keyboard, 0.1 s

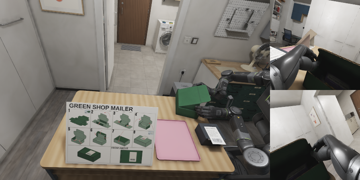R 539 602 857, -92 21 -32, -38 -44 81, 3, tips 20 40 124, 20 61 127, 4 54 124, -12 48 120, -28 53 110. L 490 602 648, -76 37 53, 65 42 63, 0, tips 19 -40 124, 21 -59 126, 4 -50 124, -12 -49 121, -28 -50 109. Base. Camera 1564, 6 61 79, 99 -10 0

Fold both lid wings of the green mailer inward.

R> d1 f1 s1 x3 thumb -2 0 1 index 0 -1 0 L> f1 thumb -2 1 1 ring 0 1 0
